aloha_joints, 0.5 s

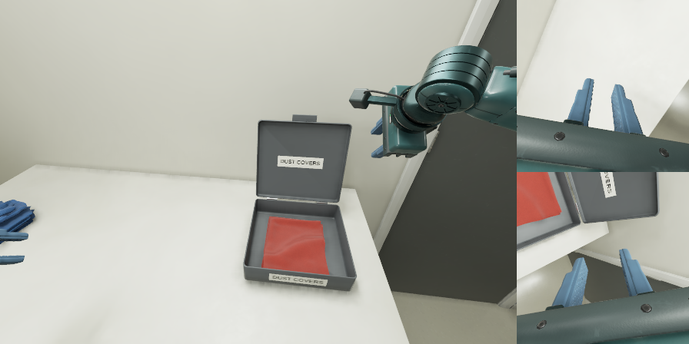R joints 107 73 -88 122 65 -86 -24, 489 -349 1228, 64 -21 -74, 70 -24 68, 41. L joints -3 72 19 125 90 -72 -67, 419 316 1144, 51 -42 -75, -83 0 -56, 24. Torso joints 503. Base. Head -11 34. Camera 116 -17 1449, 81 -16 -57, -20 -98 0
[-0.057, 1.250, 0.335, 2.186, 1.564, -1.263, -1.168, 0.22, 1.864, 1.271, -1.532, 2.128, 1.132, -1.496, -0.412, 0.38, 0.503, 0.000, 0.000, 0.000, -0.201, 0.601]

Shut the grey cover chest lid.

[-0.057, 1.250, 0.335, 2.186, 1.564, -1.263, -1.168, 0.22, 1.821, 1.208, -1.519, 1.988, 1.126, -1.378, -0.479, 0.68, 0.503, 0.000, 0.000, 0.000, -0.203, 0.604]
